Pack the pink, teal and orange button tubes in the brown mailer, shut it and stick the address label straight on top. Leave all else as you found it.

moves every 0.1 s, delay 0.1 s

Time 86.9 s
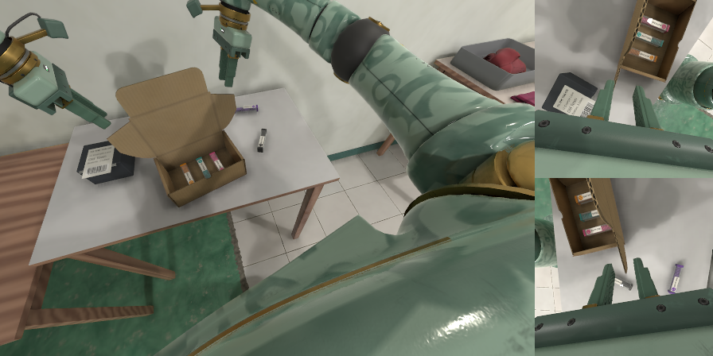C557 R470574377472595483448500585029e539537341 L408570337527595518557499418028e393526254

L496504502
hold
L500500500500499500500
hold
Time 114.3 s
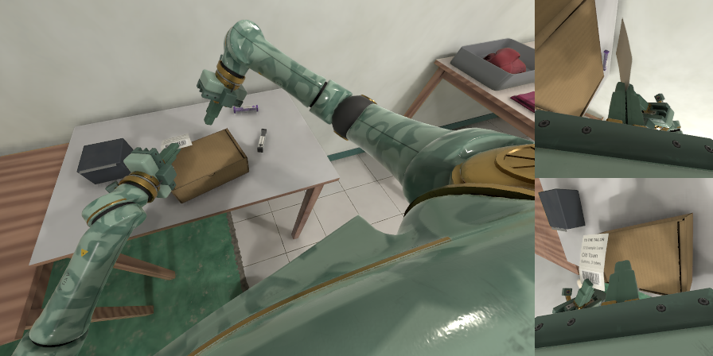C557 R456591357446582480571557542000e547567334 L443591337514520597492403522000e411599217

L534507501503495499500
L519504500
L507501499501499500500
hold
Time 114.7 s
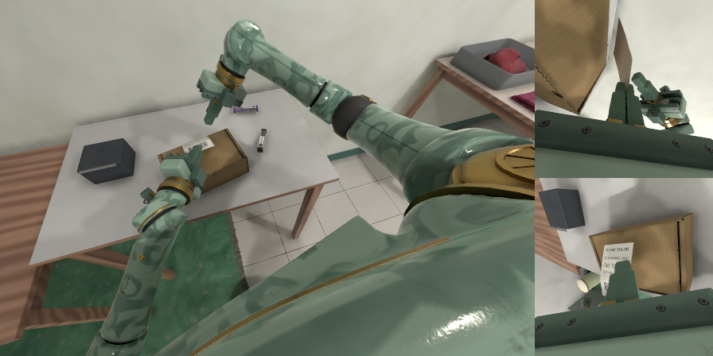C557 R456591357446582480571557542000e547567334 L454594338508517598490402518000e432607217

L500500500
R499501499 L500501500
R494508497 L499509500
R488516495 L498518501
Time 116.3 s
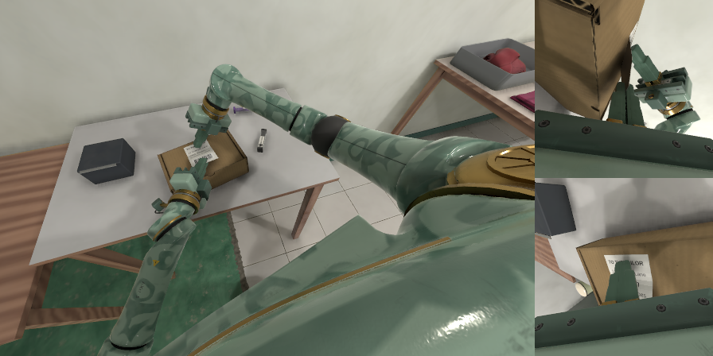C557 R443611353446581479570558542000e536575328 L454606337508517598490402517000e434609213

hold
L501500499499501500513
hold
L500499500500500500500
hold
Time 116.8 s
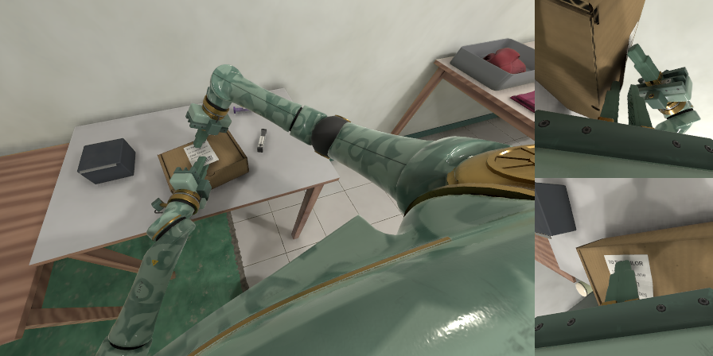C557 R443611353445581479570558542000e536575328 L454606337508517598490402518013e433608213

L502499497
L504497493
L508495487
L512495480
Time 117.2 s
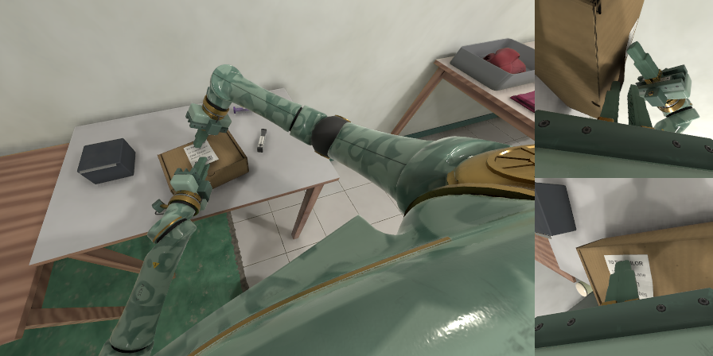C557 R443611353445581479570558542000e536575328 L455606336508517598490402518013e434609212

L515499476
L517506477
L513515485
L506523495500500499500
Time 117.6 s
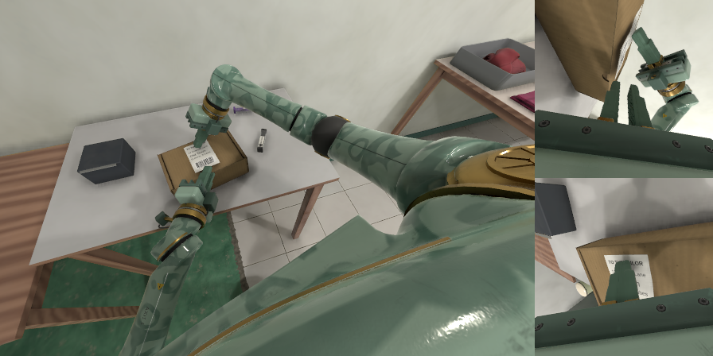C557 R443611353445581479570558542000e536575328 L461606327508517598490402518013e440611203

L499522504
L495514510
L494506509
L496502505
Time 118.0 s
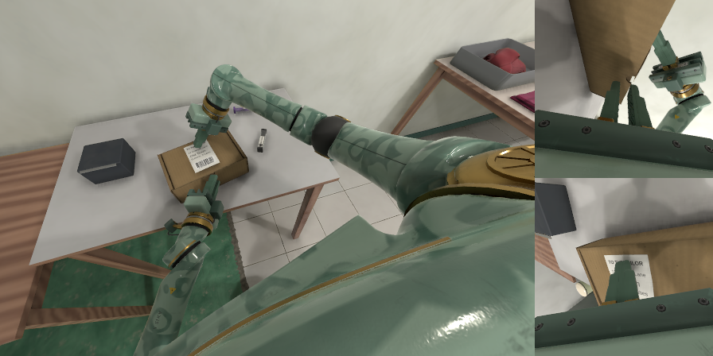C557 R443611353445581479570558542000e536575328 L462614327508517598489402518013e443611202

hold
hold
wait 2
L499500500
hold
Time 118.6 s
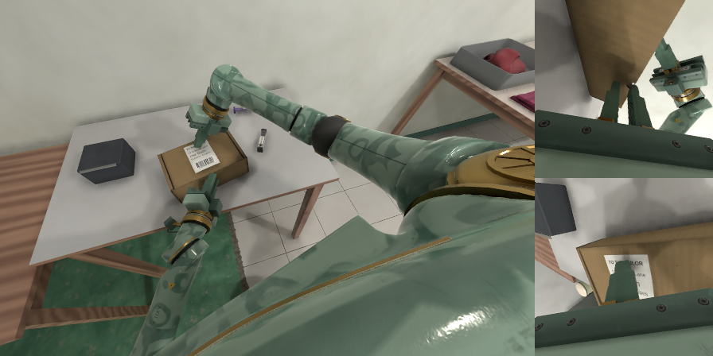C557 R443611353445581479570558542000e536575328 L461614328508517598489402518013e442611203

hold
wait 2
R501505500
R503505496
R507505489
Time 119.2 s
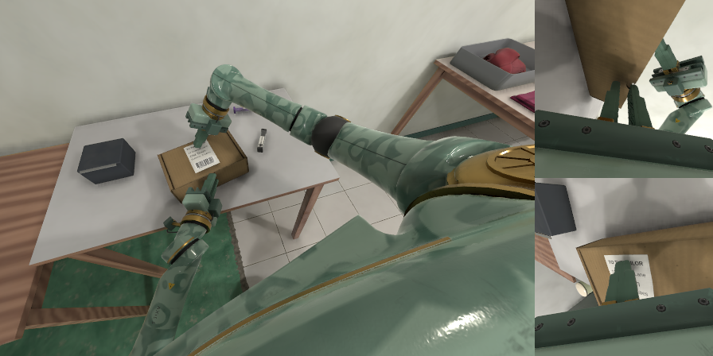C557 R443611353445581479570558542000e536575328 L460614328508517598489402518013e442611203

R511505483 L500500500
R513506478
R513506477
R512506477
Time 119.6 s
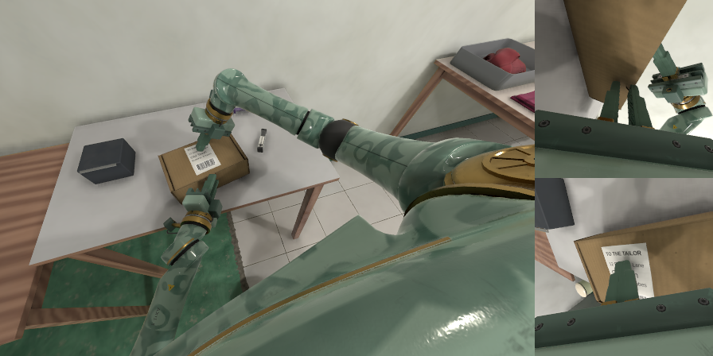C557 R447610348445581481570558542000e542577327 L461614327508517598489402518013e442611202

R512506477
R512505478
R512505477
R512504478
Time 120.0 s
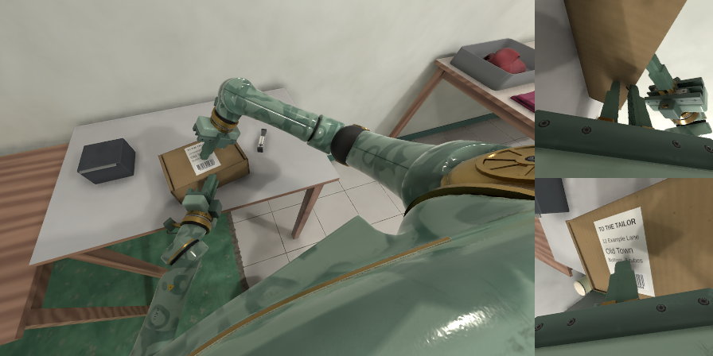C557 R451611340445581482570557542000e549580326 L461614327508517598489402518013e442611202

R510504482
hold
R502503495
R501503497499499498500
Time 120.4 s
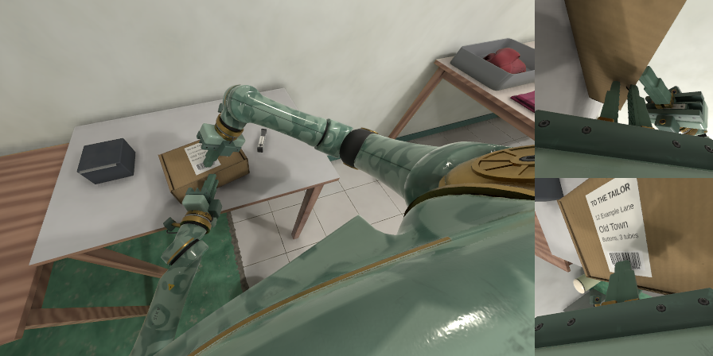C557 R455611334445581481570557542000e553581325 L461614327508517598489402518013e442611202

R501503497
hold
R501496498 L502500496
R501483498 L506499487
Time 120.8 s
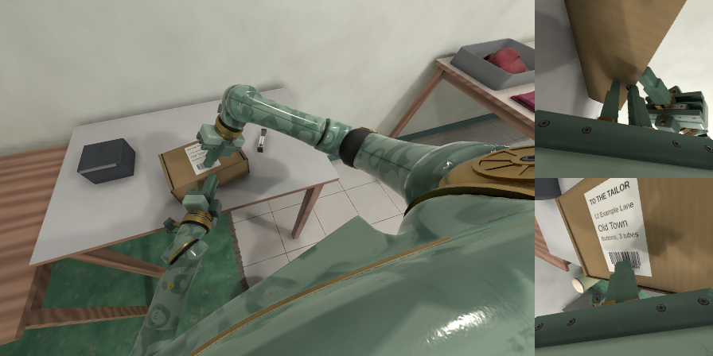C557 R455611334446582481571557542000e553581325 L461614327508517598489402518013e442611202

R502470500 L508498478e502500479
R505463503 L508496472e501499474
R508461508 L505495473e502498474
R513459513 L503494476e502498476
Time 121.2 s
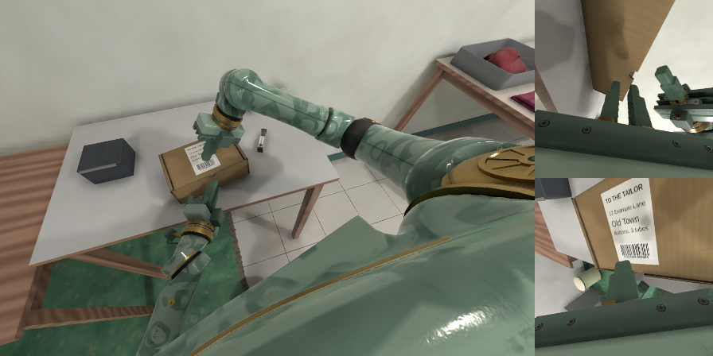C557 R456601334446582480571556542000e553576329 L463614320508517598489402518013e443611195

R515462514499500500540 L501495483500500500540e500498483
R513469512499500500540 L501498492500500500540e500499492
R508479508500500500540 L500500498500500500540e500500498
R504490504500500500540 L500500500500500500527
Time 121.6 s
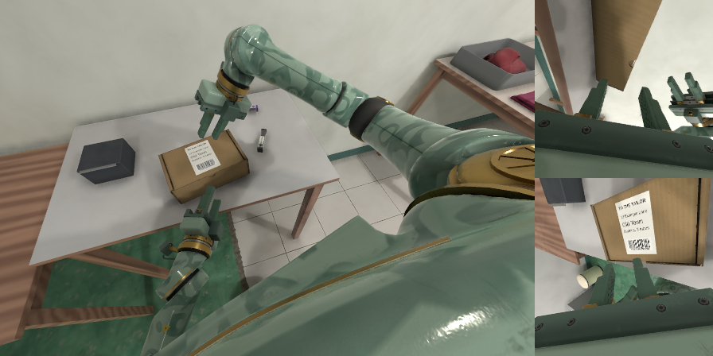C557 R461585340446582480571557542041e556567334 L464612312508517598489402518053e443610188

hold
hold
hold
hold
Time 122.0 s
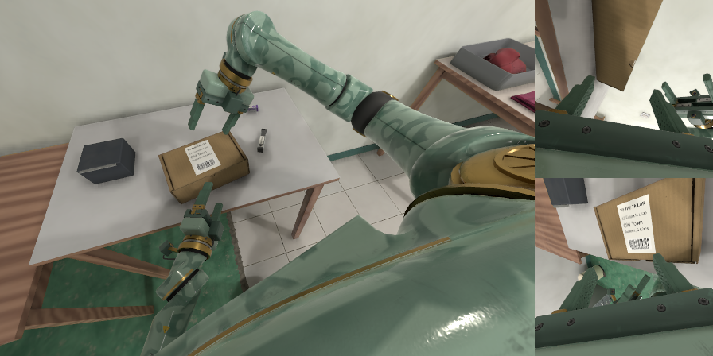C557 R462583341446582480571557542081e557565335 L464612312508518598489402518080e443610188

hold
hold
hold
hold
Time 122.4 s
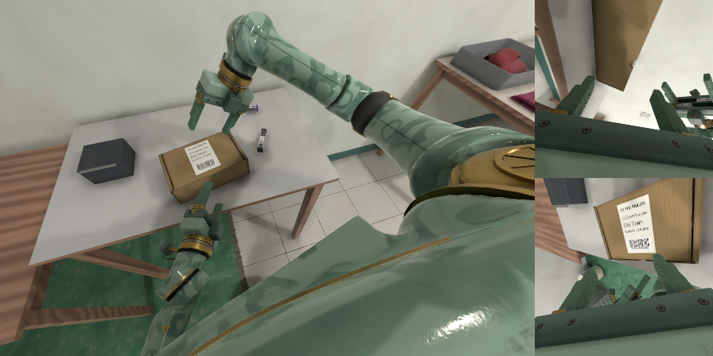C557 R462583341446582480571557542081e557565335 L464612312508517598489402518080e443610188

hold
hold
hold
hold
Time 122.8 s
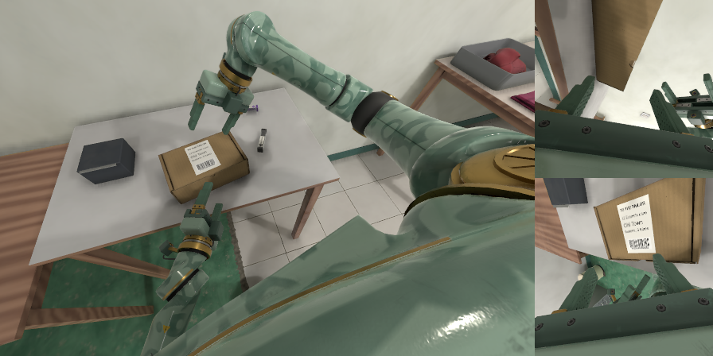C557 R462583341446582480571557542081e557565335 L464612312508517598489402518080e443610188

done
